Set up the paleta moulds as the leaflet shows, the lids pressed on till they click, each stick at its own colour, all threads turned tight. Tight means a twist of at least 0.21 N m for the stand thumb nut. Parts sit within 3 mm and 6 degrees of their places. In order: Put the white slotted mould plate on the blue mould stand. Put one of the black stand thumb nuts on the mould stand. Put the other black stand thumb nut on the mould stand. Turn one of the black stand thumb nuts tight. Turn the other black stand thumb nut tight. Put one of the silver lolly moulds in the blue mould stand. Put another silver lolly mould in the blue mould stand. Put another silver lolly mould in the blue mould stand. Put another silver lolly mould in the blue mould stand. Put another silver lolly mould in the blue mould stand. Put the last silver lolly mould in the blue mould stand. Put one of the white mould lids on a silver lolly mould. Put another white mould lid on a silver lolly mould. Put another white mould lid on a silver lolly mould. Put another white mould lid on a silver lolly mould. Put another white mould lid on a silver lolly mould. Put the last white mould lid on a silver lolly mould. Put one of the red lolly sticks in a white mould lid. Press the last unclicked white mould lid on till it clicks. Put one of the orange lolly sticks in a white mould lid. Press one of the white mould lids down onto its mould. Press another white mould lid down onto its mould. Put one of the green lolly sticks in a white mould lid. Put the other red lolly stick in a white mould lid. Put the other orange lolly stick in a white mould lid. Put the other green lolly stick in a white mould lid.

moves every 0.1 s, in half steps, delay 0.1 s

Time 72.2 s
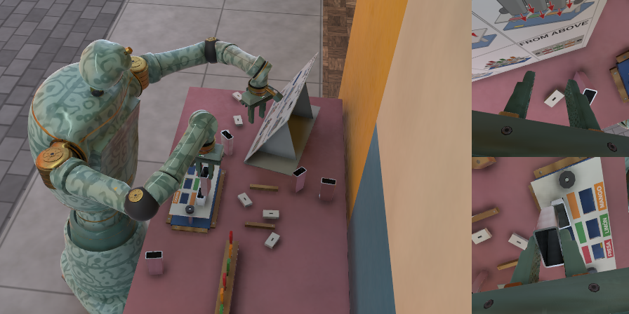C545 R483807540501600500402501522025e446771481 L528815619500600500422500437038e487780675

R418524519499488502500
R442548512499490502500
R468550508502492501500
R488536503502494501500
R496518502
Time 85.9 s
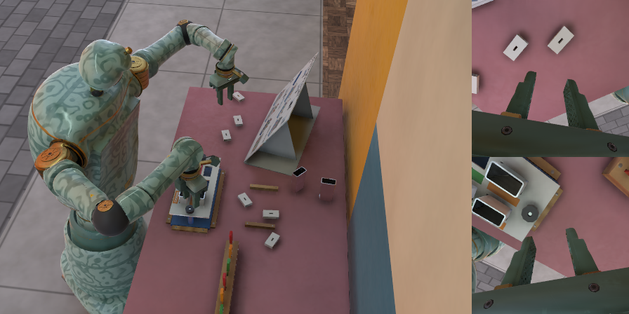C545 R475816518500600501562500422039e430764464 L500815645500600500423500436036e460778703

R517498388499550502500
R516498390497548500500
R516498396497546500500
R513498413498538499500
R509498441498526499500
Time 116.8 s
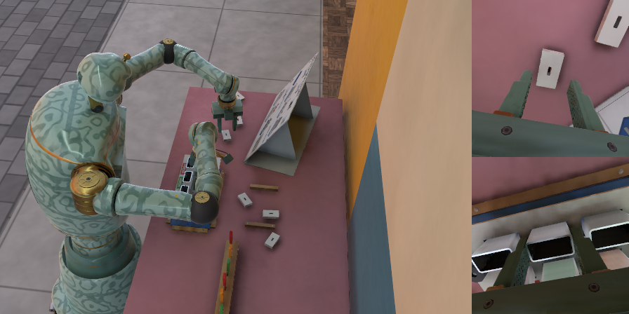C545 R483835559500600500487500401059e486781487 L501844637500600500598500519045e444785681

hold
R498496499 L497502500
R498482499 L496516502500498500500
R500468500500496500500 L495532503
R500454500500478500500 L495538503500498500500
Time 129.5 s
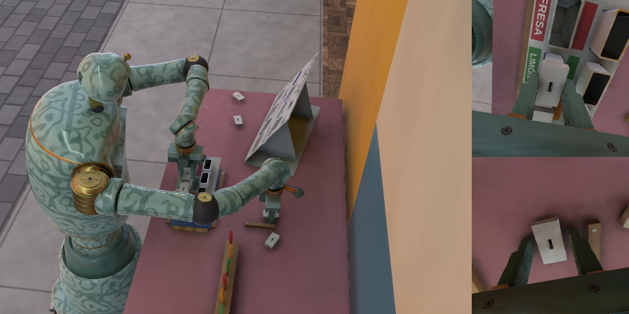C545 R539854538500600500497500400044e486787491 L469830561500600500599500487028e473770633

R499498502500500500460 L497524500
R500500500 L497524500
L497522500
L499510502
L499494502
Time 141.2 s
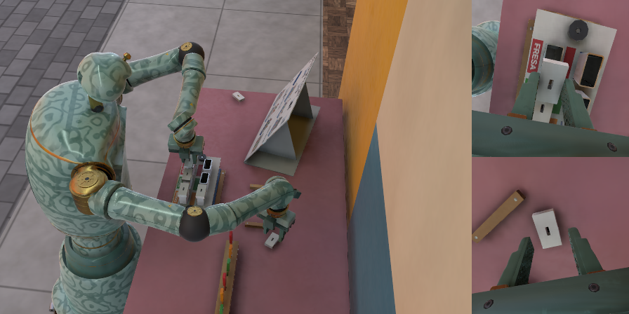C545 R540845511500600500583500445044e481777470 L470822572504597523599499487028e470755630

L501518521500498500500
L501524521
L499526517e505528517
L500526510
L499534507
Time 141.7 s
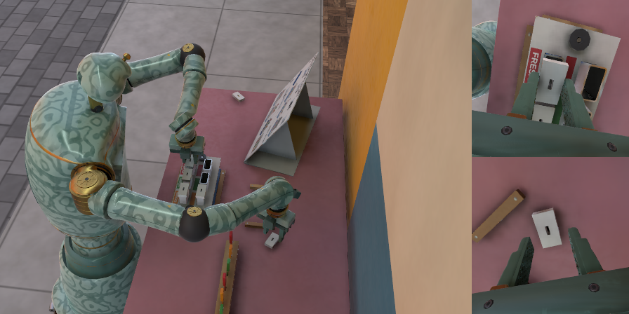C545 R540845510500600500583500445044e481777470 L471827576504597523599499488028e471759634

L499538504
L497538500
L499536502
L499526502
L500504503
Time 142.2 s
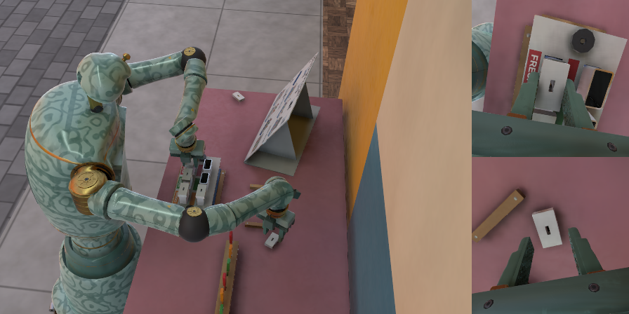C545 R540845510500600500583500445044e481778470 L471831576504597524599499488029e472762633

L500488503
L499472502
L497464500
L497476500
hold
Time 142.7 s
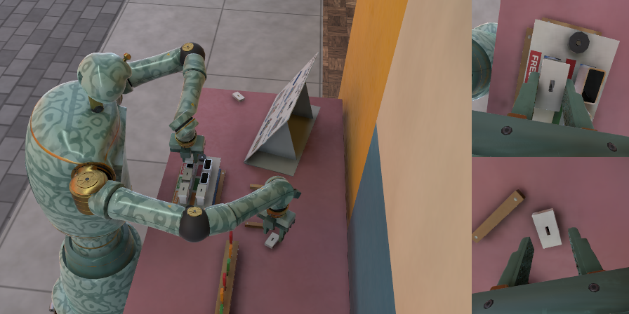C545 R540845511500600500583500445044e481777470 L471826576504597523599499488028e470759634

hold
hold
L498508499
L498518499
L500522500
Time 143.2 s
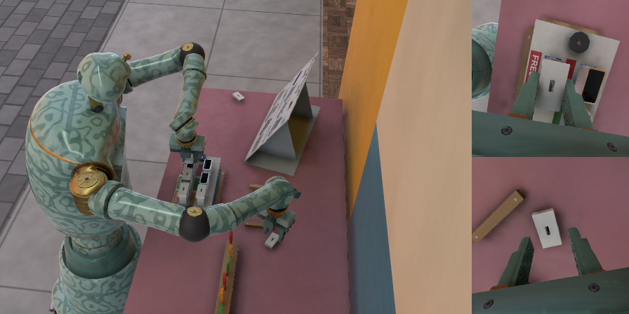C545 R540845511500600500583500445044e481777470 L471827576503597524599500488028e470758634

L500520500
L499512502
L497504500
hold
hold
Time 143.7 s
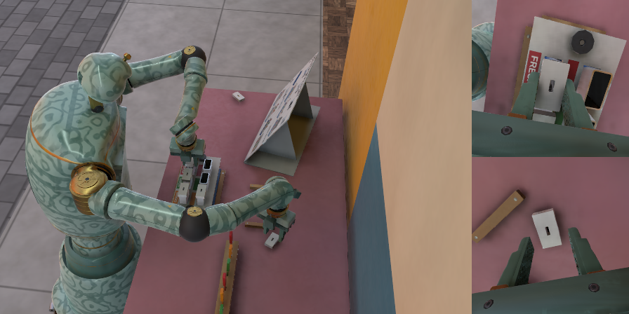C545 R540845511500600500583500445044e481777470 L471830576503597524599499488028e471761634

L500498500500500500510
hold
hold
hold
R499502502500498500500
R498516503500496500500
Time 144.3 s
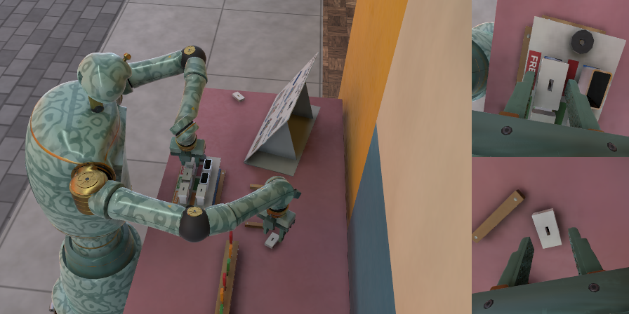C545 R540845511500600500583500445044e481777470 L471830576503597524599499488038e471761634

R495532503500496500500
R496538502
R499534502
R499520502
hold
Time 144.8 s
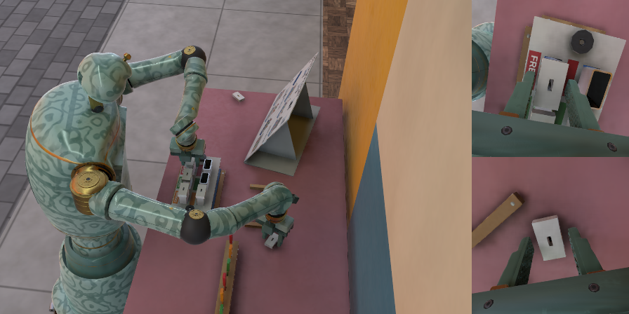C545 R539853511500600500585500447044e481782471 L471830576503597524599499488038e471761634

hold
hold
R500498500500500500460
R500498500500500500460
R498498499500500500460
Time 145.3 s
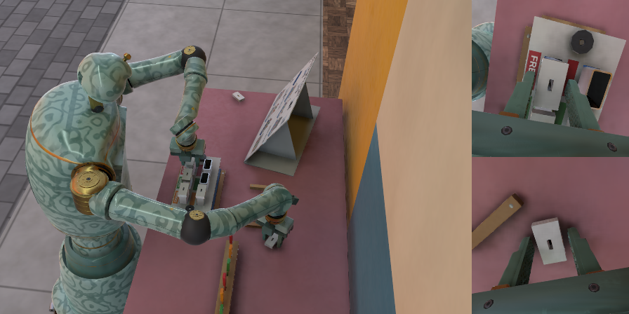C545 R539854511500600500585500447029e481782471 L471830576503597524599499488038e471761634

R498500499500500500490
R500500500500500500490
R499498502500500500490
hold
hold
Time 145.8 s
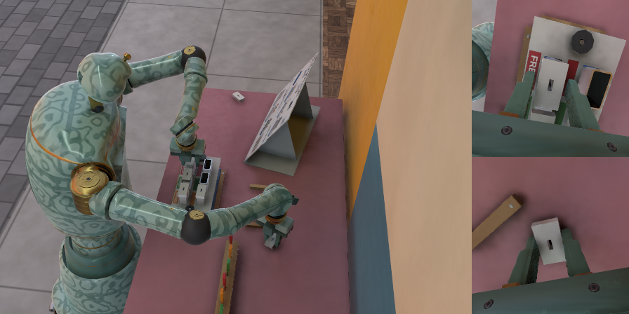C545 R539854511500600500585500447028e481782471 L471830576503597524599499488038e471761634

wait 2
R500484500500498500500 L499484502
R496466502500496500500 L499468504500498500500
R484442510500492500500 L507456526497492500500e485478534
R473426522500488500500 L516456551496486502503
R451432540500486500500 L525480578494484501500
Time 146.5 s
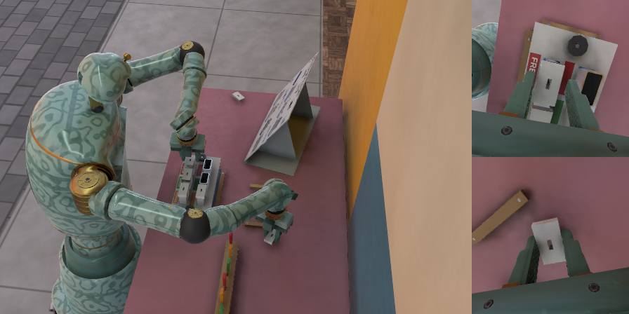C545 R538847512500600500586500450028e481778470 L472824579503597523600499491038e469758638

R432446553500484500500 L531508593494482501500
R423458562499484502500 L533520600494482501500
R419466563499484502500 L534520599496482499500
R419470563499484502500 L534520599496482499500
R416470564500484503500 L536520600496482499503e449540574
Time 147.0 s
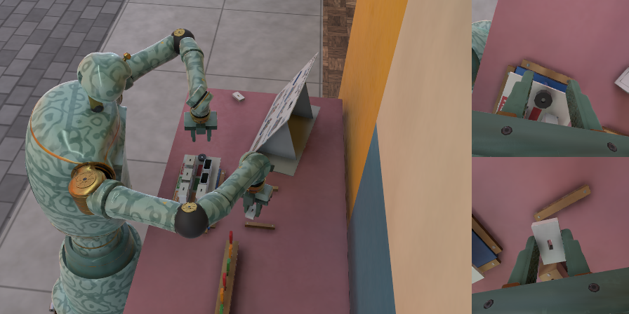C545 R520833526501600500593499463028e479769467 L480825604499599517600500507041e459762663

R417470567502484501500 L536520600496482499500
R418468565502484501500 L536520600496482499500
R416468564500484503500 L536520600497482498500
R419470563499484502500 L536520600495482496500
R423474562500486500500 L537520598495482496500
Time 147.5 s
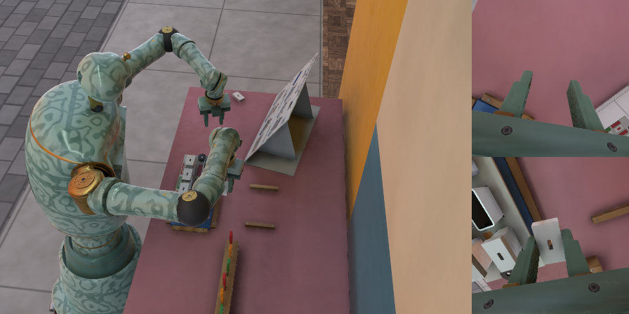C545 R498824544500600500597500477028e481764474 L490831632496599512597500525044e445772680

R428480555502486501500 L539520599495482496500
R450496537502490501500 L537520598497482498500
R475514519500494500500 L537520598497482498500
R492514507 L539520599495482496500
L539520599495482496500
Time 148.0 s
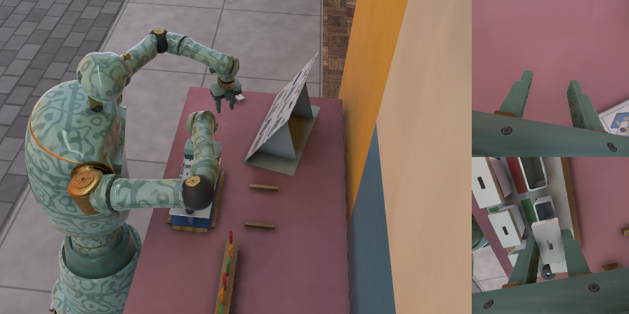C545 R483822556501600500599499488028e483762484 L500837660496600506591501541044e436778687

R499500502502500501500 L539518599497482495500
R498498499 L540518601497482495500
L539518595497482495500
L536518587499484494500
L526512564501488496500
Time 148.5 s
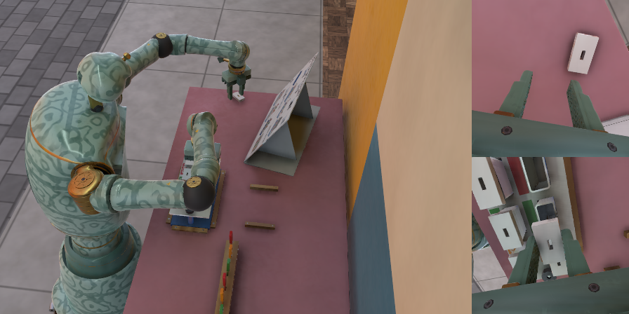C545 R483822556500600500599500488028e483763484 L510842689498600500582501557044e438782685

L517506539500492497500
L511502519
hold
hold
hold
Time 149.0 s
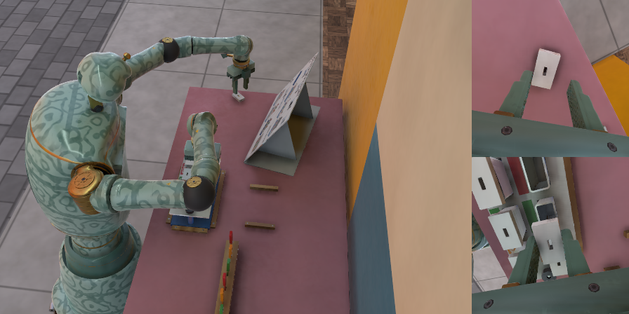C545 R483822556500600500599500488028e483763484 L514845699500600500579501562044e444784681

hold
hold
L501498498
hold
L501498498
hold
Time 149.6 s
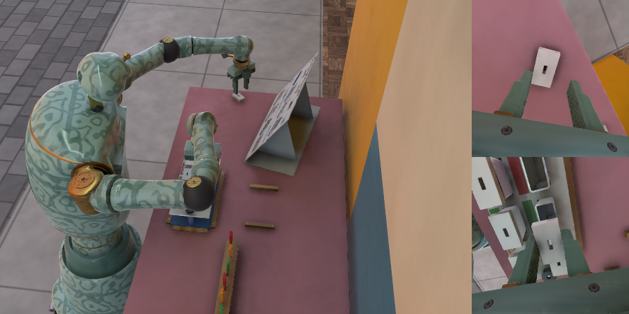C545 R483822556500600500599500488028e483763484 L514845699500600500579500562044e444784681

hold
hold
R501510508 L494506498500502500500
R502520517 L490516497
R502526517 L487528497500504500500
R501526511 L488534498
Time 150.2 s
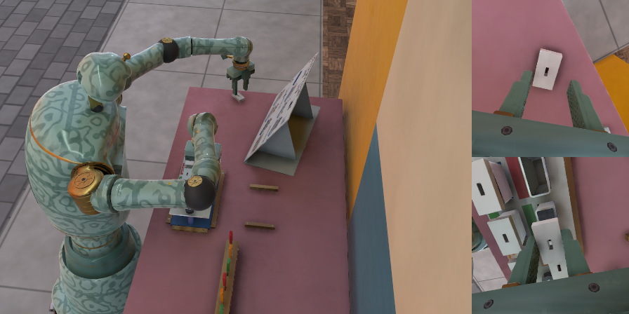C545 R483825558500600500599500488028e484764486 L513846698500600500579500561044e443785682

R499526504 L491532498
R499526502 L496522499
R497524500 L498510499
R498526499
R500526500
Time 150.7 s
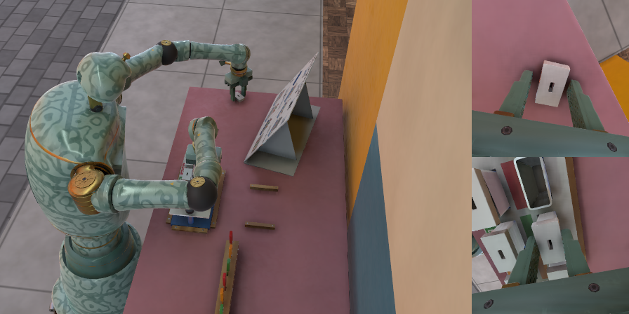C545 R483830560500600500599500488028e485767488 L511853698500600500580500560044e442788682

R500526500499500502500 L502502501500502500460
L502500501500502500460
L502500501500500500471
hold
R500522500e503520500
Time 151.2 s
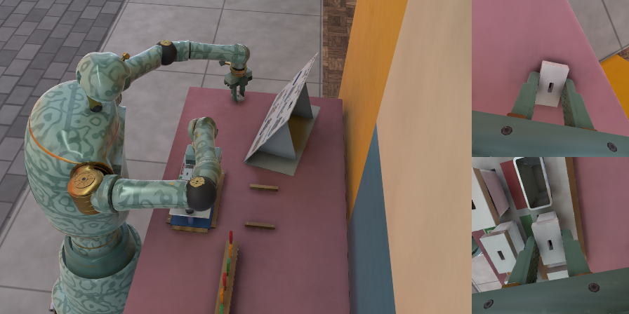C545 R483831560501600500599499488028e485768488 L511853698500600500581500559029e442788682

R500508500
R500494500
R500478500
R499466502
R497474500
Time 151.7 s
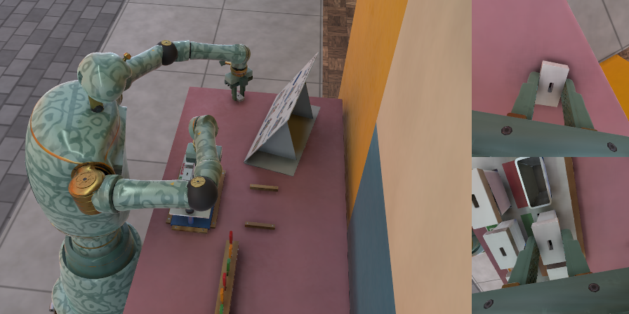C545 R483828560500600500599500488028e485767488 L511853698500600500581500559029e441788682

hold
hold
hold
R500510500
R500518500
R500522500
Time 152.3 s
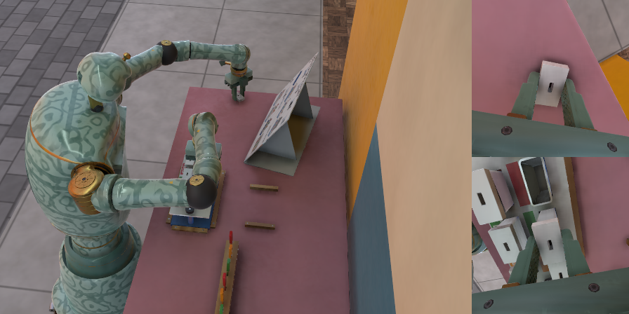C545 R483827560500600500599500488028e485766488 L511854698500600500580500559029e441788682

R498520499
R498512499
hold
hold
hold
